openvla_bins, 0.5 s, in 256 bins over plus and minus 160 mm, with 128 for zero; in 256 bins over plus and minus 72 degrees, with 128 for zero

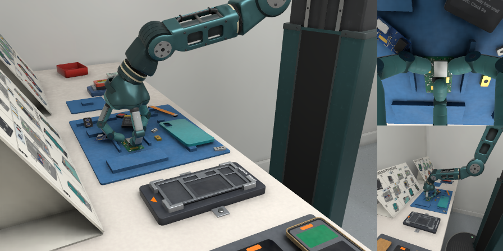R -135 37 823, 0 92 40, 100 1 -2, 25, tips 0 -21 137, 17 10 136, -18 10 137. Base. Camera 369, 0 -92 -40

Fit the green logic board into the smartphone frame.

128 128 128 128 128 128 24 128 133 128 124 126 127 132 126 128 128 128 128
